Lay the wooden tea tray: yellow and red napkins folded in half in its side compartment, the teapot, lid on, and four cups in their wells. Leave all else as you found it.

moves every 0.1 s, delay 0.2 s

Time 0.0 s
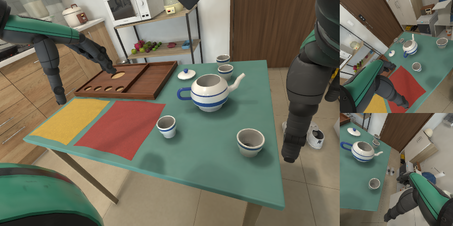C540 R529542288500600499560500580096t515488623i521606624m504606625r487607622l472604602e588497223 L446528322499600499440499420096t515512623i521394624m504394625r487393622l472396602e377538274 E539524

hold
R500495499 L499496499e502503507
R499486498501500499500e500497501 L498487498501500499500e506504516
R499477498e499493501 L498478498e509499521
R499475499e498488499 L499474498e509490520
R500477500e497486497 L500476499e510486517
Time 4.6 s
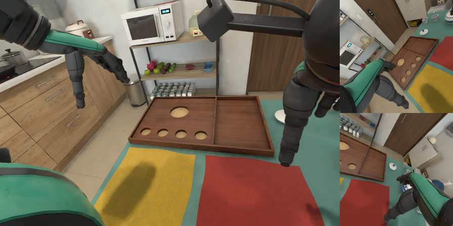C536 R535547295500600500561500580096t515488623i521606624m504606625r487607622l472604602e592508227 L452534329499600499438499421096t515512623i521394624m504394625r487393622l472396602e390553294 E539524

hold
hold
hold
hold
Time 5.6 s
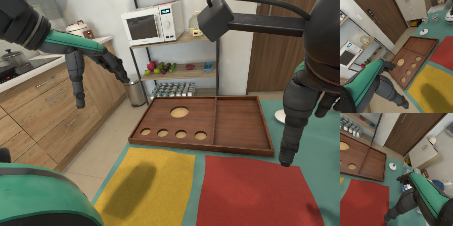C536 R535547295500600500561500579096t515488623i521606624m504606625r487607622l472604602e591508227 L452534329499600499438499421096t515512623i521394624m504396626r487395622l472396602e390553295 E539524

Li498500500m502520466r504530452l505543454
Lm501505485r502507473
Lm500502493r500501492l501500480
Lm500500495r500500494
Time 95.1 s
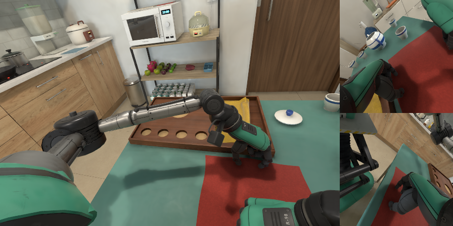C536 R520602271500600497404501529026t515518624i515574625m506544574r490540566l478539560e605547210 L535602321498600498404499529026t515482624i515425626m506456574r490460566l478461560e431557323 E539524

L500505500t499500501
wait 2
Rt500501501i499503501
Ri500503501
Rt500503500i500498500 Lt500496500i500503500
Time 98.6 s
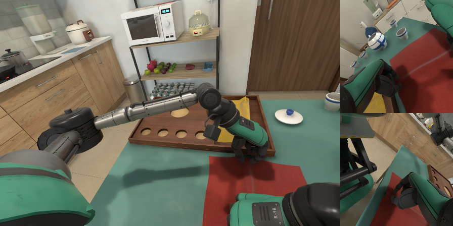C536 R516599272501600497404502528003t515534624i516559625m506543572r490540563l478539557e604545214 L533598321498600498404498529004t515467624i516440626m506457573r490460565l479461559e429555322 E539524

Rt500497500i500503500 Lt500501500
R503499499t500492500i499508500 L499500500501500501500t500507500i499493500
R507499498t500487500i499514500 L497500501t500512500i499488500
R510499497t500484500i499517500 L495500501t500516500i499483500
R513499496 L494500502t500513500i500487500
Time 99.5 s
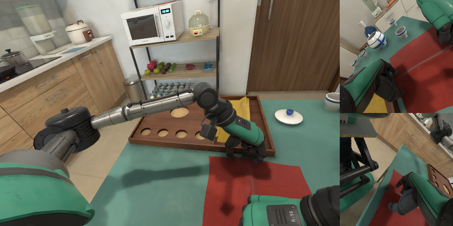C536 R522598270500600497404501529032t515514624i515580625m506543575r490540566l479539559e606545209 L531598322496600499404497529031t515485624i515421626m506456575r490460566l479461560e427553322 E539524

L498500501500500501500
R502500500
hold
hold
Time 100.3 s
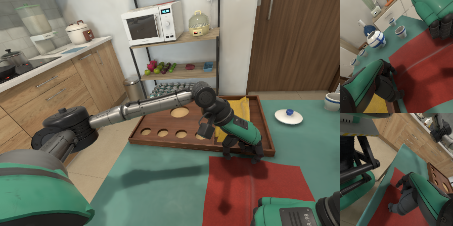C536 R526598269501600497404502528033t515513624i515580625m506543575r490540566l479539559e607545205 L529599322495600499404496529033t515486624i515420626m506456575r490460566l479461560e426553322 E539524

L499506500
L499504500i500499500
R500504500i500500501
hold
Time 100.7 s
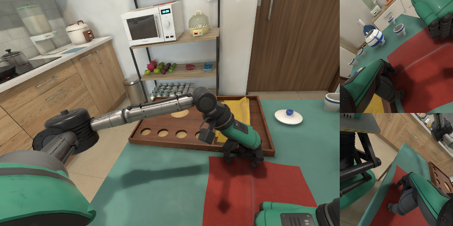C536 R526602269501600497404502528033t515513624i515580625m506543575r490540566l479539559e607547205 L530602322496600499404496529033t515486624i515420626m506456575r490460566l479461560e427554322 E539524

Rt500504500i500498501 Lt500497500i500503500
Rt500509500i500493500 Lt500491500i500508500
Rt500512500i500488500 Lt500488500i500512500
Rt500511500i500488500 Lt500489500i500512500
Rt500511500i501487500 Lt501490500i501500500
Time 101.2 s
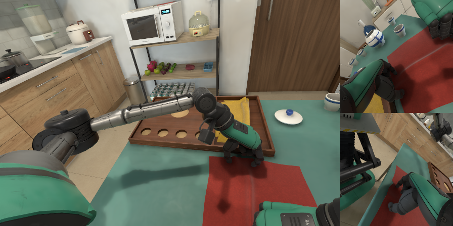C536 R526601269500600497404501529030t515516624i514578625m506543575r490540566l479539559e607547205 L530602322496600499404497529030t515483624i515421625m506456575r490460566l479461560e427555322 E539524

Rt500509500i501484499 Lt500499500i501506499
Rt501502499i502490498m500500499r500500499 Lt501496499i502513498m500500498r500500498l500500499
Rt501507498i503483497m500500497r500500497l500501498 Lt501494498i502517498m500500497r500500497l501500497
Rt501508498i503481496l501500497 Lm500500497
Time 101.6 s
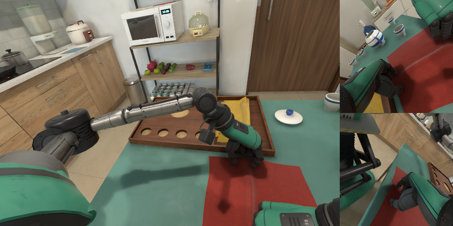C536 R526601269500600497404500528016t515529624i514575627m506543574r490540566l479539559e607547205 L530602322496600499404497529017t515471624i514422626m506457574r490460566l479461560e427555322 E539524

Rm500500497r500500497l501500497 Lt500495499i501513498m500500497r500500497l501499497
Rm500500497r500500497l501500497 Lt500497499i501510498m500500497r500500497l501500497
Rm500500497r500500497 Lt500497499i501509498m500500497l500500498
Rt500502499m500500497r500500497l500500498 Lt500497499i501508498m500500497r500500497l500500498
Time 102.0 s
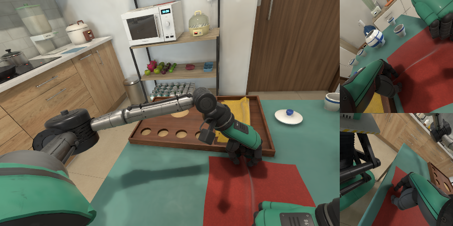C536 R526601269500600497404501529003t516536623i515565625m507543571r490540563l479539557e607547205 L530602322496600498404497529006t516466623i516433625m506457571r491460563l479461556e427555322 E539524

Rm500500497r500501497l500500498 Lm500500497l500500498
R502503499t500502500i501493499m500500497l500500498 Lt499507503i499495502m500500502r499500502l500500502
R500500500500500500500t500501500m500500497r500501497l500501498 L500500500500500500500t499505503i499498502m500500508r499500507l500501506
Rt500501500m500500497 Lt499504501i499496501l500500506
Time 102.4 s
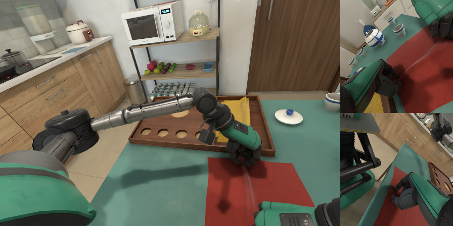C536 R526602269500600497404501529000t516538622i516562624m507543567r490540559l479539554e607547205 L530602322496600499404496529000t516463622i516439624m506457567r491460559l479460554e427555322 E539524

Rt500502500i501495499m500501498r500501498l500501499 Lt500494498i500503499m500499503r500499502l500500502
Rt500503499i500496499l500501499 Lt501489497i501507498m500500497r500500497l501500497
Ri500496499m500501499r499501499 Lr500500497l501500497
Rt500502500i500497500r499502499l500501499 Lm500500497r500500497l501499497
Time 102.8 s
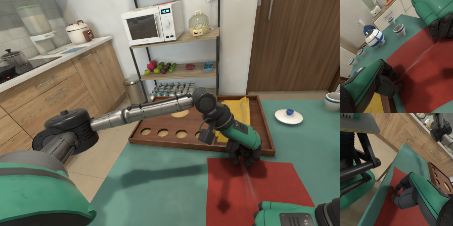C536 R526601269500600497404501529000t516539622i517557624m507544564r490541557l479540552e606547204 L529602322496600498404496529004t515467623i516439624m506457574r490460565l479461559e426554322 E539524

Rt500500501i500499500m500501500r500501500l500501500 Lm500500497r500500497l501499498
Rt500503499i501497499m500500502r500500501l500500501 Lt500494498i500505498m500500497l500500498
R500502500t500509497i501491497m500500501 L500501500i501507498m500500497r500500497l500500498
R500503500 L500502500t500493498m500500497l500500498
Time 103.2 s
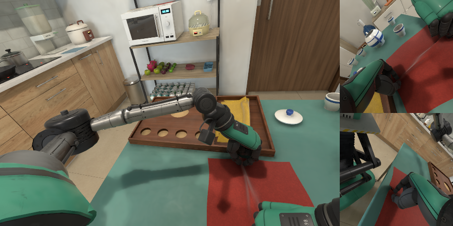C536 R526601269500600497404501529000t516539623i516556624m507545563r490543556l478541551e606547205 L529602322496600498404496529000t516459622i517444623m506457569r490460561l479460555e426555322 E539524

Rm500500499r500501499l501500500 Lm500500497r500499497l500499498
Rt501509497 Lt501492498i501507498m500500497l500499498
Ri502491497l500501499 Li501508497m500499498
Lr500499499l500499499
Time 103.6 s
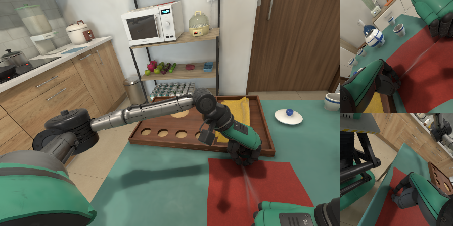C536 R526602269500600497404501529000t516539623i516555624m507545564r490542557l478541552e607547205 L530602322496600499404497529000t516459622i516444623m507457566r490460558l479460553e427555322 E539524

Lt501491497m500499499l500499499
Lm500499499r500498499
R501502500t501513495i502488495 L500501500500500500500t501488495i502511496
R501501500t501514495i502487495 L500500500t501487495i502512496
R501499500 L500498500i502512495
R500496499 L500495500i502513495
R500493500 L500493500t501486495
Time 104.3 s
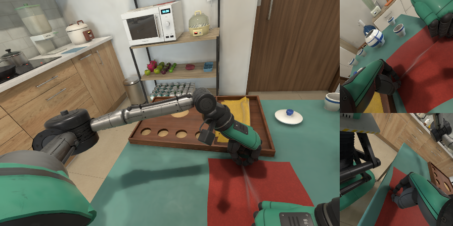C536 R526601269500600497404501529000t516540623i518555624m507545563r490543556l478542551e607547205 L530602322496600498404497529000t516459623i516444624m507455563r490457556l478458551e426555322 E539524

R500492500t501514495i501487495 L500492500
R500492500 L500492500
R500493500 L500493500
R500494500t501515494i502486494 L500494500t501486494
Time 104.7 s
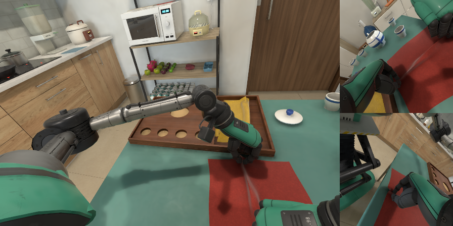C536 R526599269500600497404501529000t516540623i518554624m507545563r490543556l478542551e607546204 L530600322496600499404497529000t516459623i516444624m507455563r490457556l478458551e426554322 E539524

hold
hold
hold
hold
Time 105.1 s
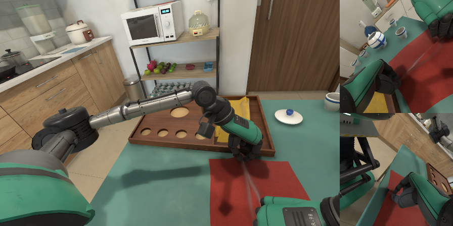C536 R526597269500600497404501529000t515540623i516554624m507544563r490543556l478542551e607545205 L530597322496600499404497529000t516459623i516444624m507455563r490457556l478458551e426553322 E539524

R498491501 L501491500
R496480503 L502480501501500499500
R493467506 L503467503
R491458508501499500500e498481514 L503458505501500498500
R490452510e496477517 L504451506502499498500
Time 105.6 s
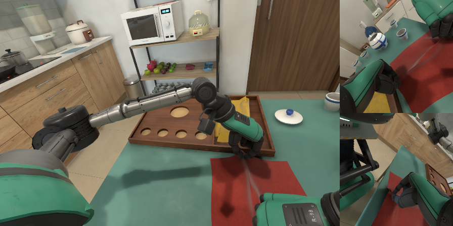C536 R525593269500600497404501529000t515540623i516554624m507544563r490543556l478542551e607544206 L530593322497600499404497529000t516459623i516444624m507455563r490457556l478458551e427552322 E539524

R490450513501498500500e495478519 L504450509503499498500
R489453520502498500500e491481525 L502453516504500498500
R489460529504498500500e488483528 L499460526505500498500
R489473539506497499500e484487532 L495472538508499497500
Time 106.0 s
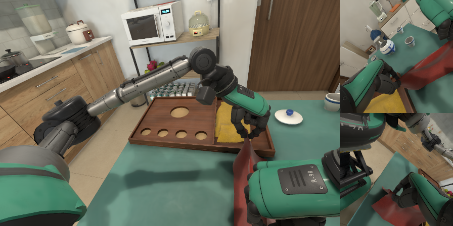C536 R521574274501600499404501527000t515540623i516554624m507544563r490543556l478542551e605535213 L532574325500600502404499528000t516459623i516444624m507455563r490457556l478458551e430547324 E539524

R490484547507497499500e481491533 L492484546509499497500
R491492550507497498500 L489492550510500497500
R491495551508496498500 L489495551511500497500
R491498551509496498500 L490498551511499497500
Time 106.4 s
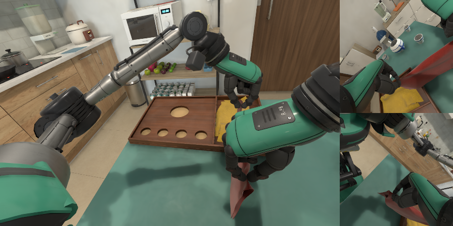C536 R517562289501600506403500523000t515540623i516554624m507544563r490543556l478542551e598529226 L530562340503599512404500527000t516459623i516444624m507455563r490457556l478458551e430543325 E539524

R491500551509497499500 L490499551511499497500
R492501551509497499500e473499526 L490500551511500497500e499496501
R492501552509496498500 L490500551511500497500e502497501
R492500552509496498500 L490499551511499497500e504499501
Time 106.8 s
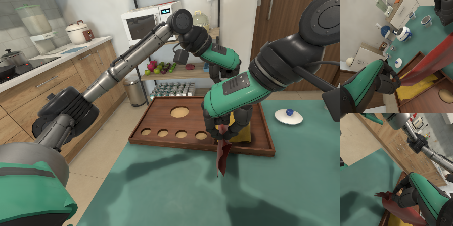C536 R513560311503599516402500518000t515540623i516554624m507544563r490543556l478542551e588529239 L525560362507596526404500527000t516458623i516444624m507455563r490457556l478458551e430543325 E539524

R491501551509497499500e466497523 L490500550511499497500
R492502549509497499500e465490520 L490500549510499497500
R493501545509497499500e464489518 L491500544509499497500
R495500535507498499500 L493500534508500498500i502514494
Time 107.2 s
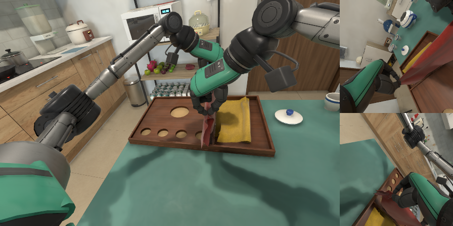C536 R509560333503596527401500512000t515540623i516554624m507544563r490543556l478542551e574528249 L521560384511591540404500527000t516458623i516444624m507455563r490457556l478458551e431542325 E539524

R497500524505499499500 L495499523506500499500
R499500512 L498499512
hold
L500499500501500500500
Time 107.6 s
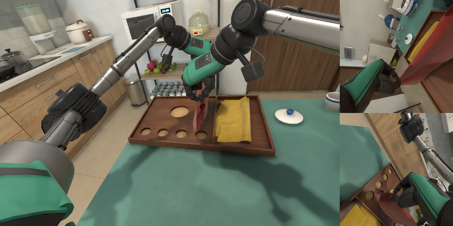C536 R506560348503593535400500509000t515540623i516554624m507544563r490543556l478542551e560526255 L518560399513586549404500527000t516458623i516444624m507455563r490457556l478458551e435542326 E539524

R501500500501500500500
hold
R500500500
hold
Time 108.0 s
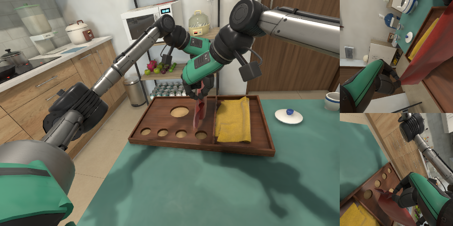C536 R506560349503593537400500509000t515540623i516554624m507544563r490543556l478542551e559526256 L518560400514585550404500527000t516458623i516444624m507455563r490457556l478458551e435542326 E539524

hold
hold
hold
hold
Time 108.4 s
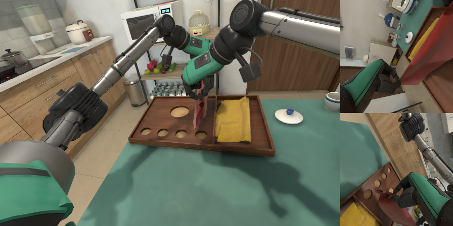C536 R506560349503593537400500509000t515540623i516554624m507544563r490543556l478542551e559526256 L518560400513585550404500527000t516458623i516444624m507455563r490457556l478458551e435542326 E539524

hold
hold
hold
hold
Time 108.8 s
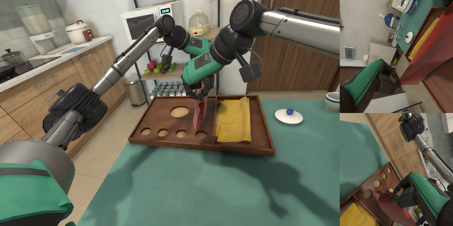C536 R506560349503593537400500509000t515540623i516554624m507544563r490543556l478542551e559526256 L518560400513585550404500527000t516458623i516444624m507455563r490457556l478458551e435542326 E539524

hold
hold
hold
hold
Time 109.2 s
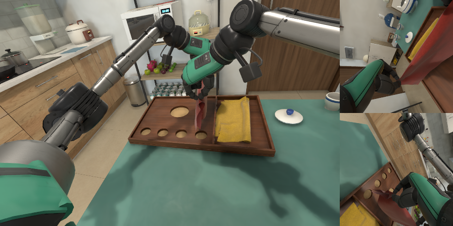C536 R506560349503593537400500509000t515540623i516554624m507544563r490543556l478542551e559526256 L518560400513585550404500527000t516458623i516444624m507455563r490457556l478458551e435542326 E539524

hold
hold
hold
hold
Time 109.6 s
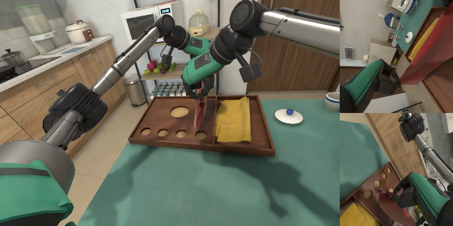C536 R506560349503593537400500509000t515540623i516554624m507544563r490543556l478542551e559526256 L518560400513585550404500527000t516458623i516444624m507455563r490457556l478458551e435542326 E539524

hold
hold
hold
hold
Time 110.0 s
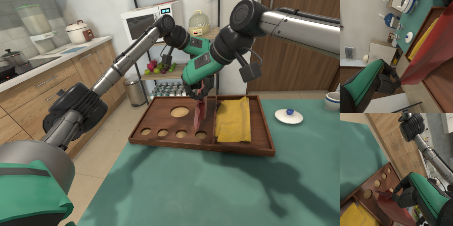C536 R506560349503593537400500509000t515540623i516554624m507544563r490543556l478542551e559526256 L518560400513585550404500527000t516458623i516444624m507455563r490457556l478458551e435542326 E539524

hold
hold
hold
hold
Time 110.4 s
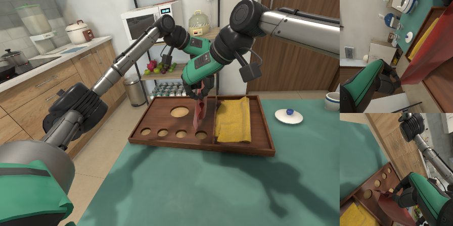C536 R506560349503593537400500509000t515540623i516554624m507544563r490543556l478542551e559526256 L518560400513585550404500527000t516458623i516444624m507455563r490457556l478458551e435542326 E539524

hold
hold
hold
hold
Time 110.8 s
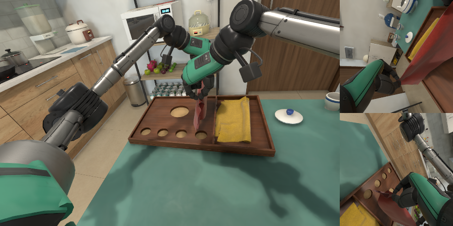C536 R506560349503593537400500509000t515540623i516554624m507544563r490543556l478542551e559526256 L518560400513585550404500527000t516458623i516444624m507455563r490457556l478458551e435542326 E539524

hold
hold
hold
hold
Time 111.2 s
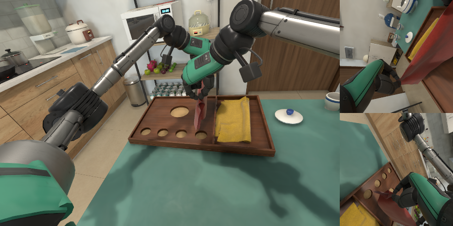C536 R506560349503593537400500509000t515540623i516554624m507544563r490543556l478542551e559526256 L518560400513585550404500527000t516458623i516444624m507455563r490457556l478458551e435542326 E539524

hold
hold
hold
R501509499 L499508497
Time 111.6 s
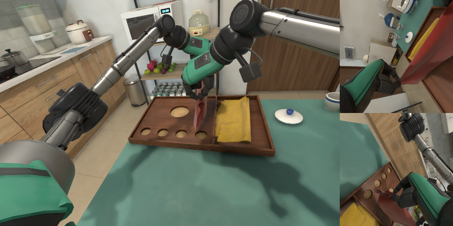C536 R506560349503593537400500509000t515540623i516554624m507544563r490543556l478542551e559526256 L518560400513585550404500527000t516458623i516444624m507455563r490457556l478458551e435542326 E539524

R503519497 L500517494
R510526495 L507524491
R519526493 L516525490
R527524492501500501500e525513489 L525523489500500501500
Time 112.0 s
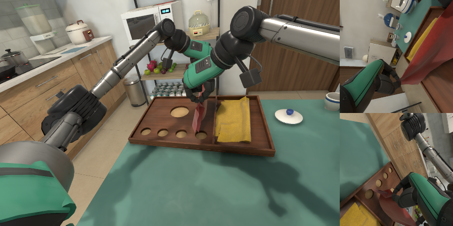C536 R507564349503593537400500509000t515540623i516554624m507544563r490543556l478542551e561528256 L517564399513585550404499526000t516458623i516444624m507455563r490457556l478458551e434543326 E539524

R530521491501500503500e526513488 L530520490501500502500
R531519491501500505500e526516486 L531518491502500504500
R530521492501500507500e524521485 L530521491502500506500
R530520493502500507500e522521484 L530519492502500507500
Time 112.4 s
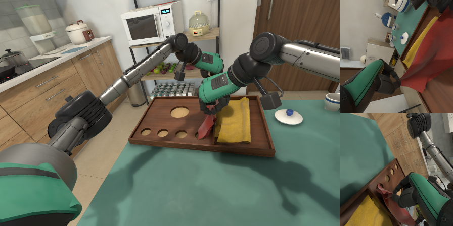C536 R516575346502592538400498509000t515540623i516554624m507544563r490543556l478542551e571534251 L527573395512585551404498526000t516459623i516444624m507455563r490457556l478458551e437547326 E539524

R529520492502500507500e519521484 L529519491502500507500
R528519492502500507500e516520485 L528519491502500507500
R527518492501500506500 L527517492502500506500
R526517493501500505500 L526516492502500505500
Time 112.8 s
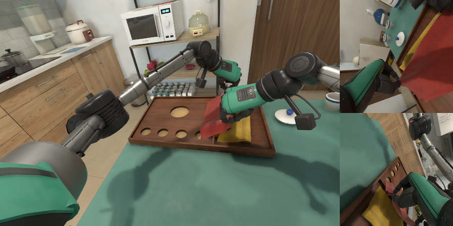C536 R528583343492591540401488509000t515540623i516554624m507544563r490543556l478542551e580543245 L539582392504585553404488526000t516459623i516444624m507455563r490457556l478458551e448548327 E539524

R525516493501500504500 L525515493501500504500
R524515493501500504500 L524515493501500504500
R524515493501500504500 L524515493502500504500
R522514494501500503500 L521513493502500503500
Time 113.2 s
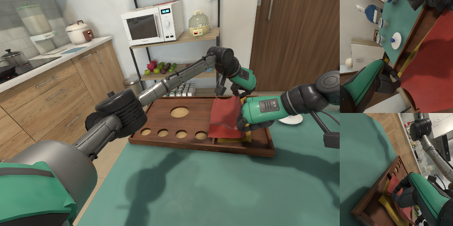C536 R539590340485590542402480508000t515540623i516554624m507544563r490543556l478542551e585550239 L550589389497584554406479526000t516459623i516444624m507455563r490457556l478458551e460549326 E539524

R518511495500500503500 L518511494501500503500
R510506498 L510505497
L504501499
hold
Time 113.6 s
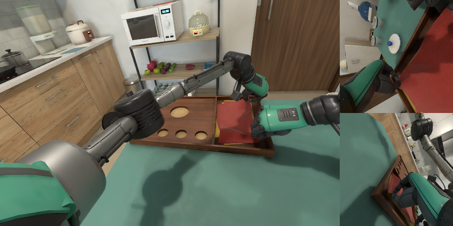C536 R548596338480588543404475508000t515541623i516554624m507544563r490543556l478542551e587555236 L558595387492583556407474525000t516459623i516444624m507455563r490457556l478458551e471549323 E539524

hold
hold
hold
hold
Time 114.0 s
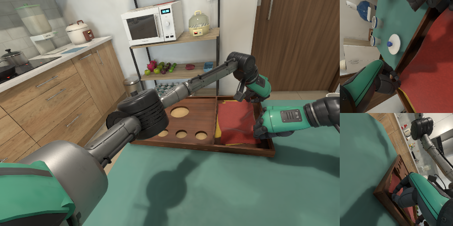C536 R549597338480588543404474508000t515541623i516554624m507544563r490543556l478542551e587555236 L559595387492582556407474525000t516459623i516444624m507455563r490457556l478458551e473549323 E539524

R500499499501500500500t502514495 Lt501487495i502513495r499500500
R500498499t501506498i501494497m500500502r500499502l500499501 Lt500494498i501507498m500501503r500501502l501501502
Rt500495500i499504500m500499504r500499503l501498505 L500498499t500505500i500497500m500501504r500501503l501502506
Rt500489501i499510501m499500507r500499506 Lt499512501i499492501m500501510r500501506l501503506
R501496500499500497500t500488502i499510502m499499506r500499505 L500495500499500497500t499513501i498491501r500501505l500501506
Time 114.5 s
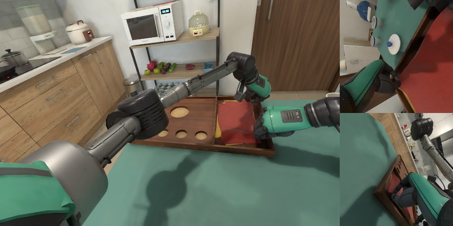C536 R549596338480588544404474508000t515540623i516555624m507544564r490542557l478542551e587556235 L559595387492582556407474525000t516459623i516444624m507456564r490458557l478459552e472549323 E539524

R502492499499500495500i499507501l500500502 L502492499499500495500t500509501i499494501
R508490497500500494500t500497500m500500502r500500502l500500502e506487498 L508491498499500495500t500503501m499500502r500500502l500500502
R514489496500500496500m500500502r500500502e508488496 L513490496499500496500m499500502r500500502
R514481496500500498500t500499500m500500502r500500502l500500502e507487497 L514481496499500497500t500499500r500500502
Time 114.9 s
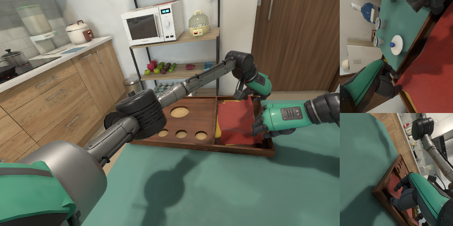C536 R550595337484589543403479508009t515530624i515564625m506543571r490541562l478540556e588554235 L560593386496583555406478526010t515471624i515436625m507456573r490459563l478461559e471549323 E539524

R509472497m500500502 L510471497m500500501r500500502
R503461499m500500502r500499501 L504461499
R499460499r500499501 L499460499r500501501e502479502
R498467500i500499500l501499501 L498467499
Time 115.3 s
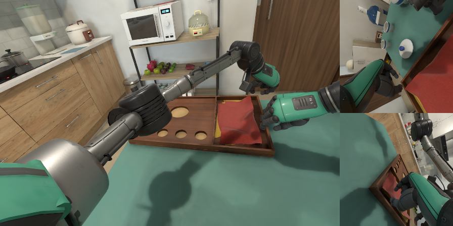C536 R554585336487589543402482508010t515529624i515565625m506543573r490541565l478540558e590548234 L565584385498584554405482526010t515470624i515436625m506457574r490459565l478461559e474546322 E539524

R499477500r500500501 L499477500
R500489500r500500501 L500489500
hold
hold
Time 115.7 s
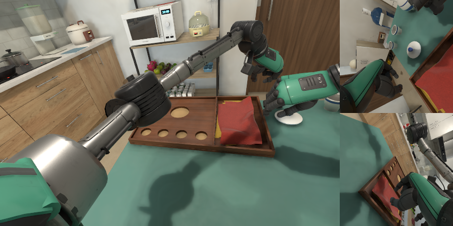C536 R554573336487589543402482508010t515529624i515564625m506543574r490540566l479539559e591543235 L565572385499584554405482526009t515470624i515436625m506457575r490460566l478461559e475540323 E539524

hold
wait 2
R497501500498502498500t500494500i500506500 L494501502498498500500t500507500i500494500
R493503500495504497500t500488500i500512500 L488503504496495500500t500512500i500488500
R489504500492506495500t500484500i500516500 L479506506493491500500t500517500i500484500
